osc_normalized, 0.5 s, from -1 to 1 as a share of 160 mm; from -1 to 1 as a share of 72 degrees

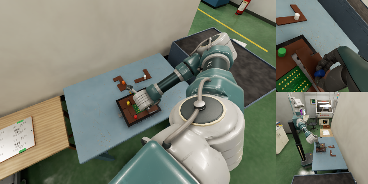R 294 -323 71, 4 7 -100, 9 -99 -7, 10, tips 15 31 124, 24 57 125, 6 55 125, -10 43 56, -22 41 51. Base. Head -44 58. Camera 102 -53 725, 38 -36 -85, -69 -72 0

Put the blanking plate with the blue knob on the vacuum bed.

[0.006, -0.005, -0.051, 0.000, 0.000, 0.000, 1.00, 0.000, 0.000, 0.000, 0.000, 0.000, 0.000, 0.000, 0.000, 0.000, 0.000, 0.000, 0.000, 0.000, 0.000, 0.000, 0.000, 0.000, 0.000, 0.000, 0.000]
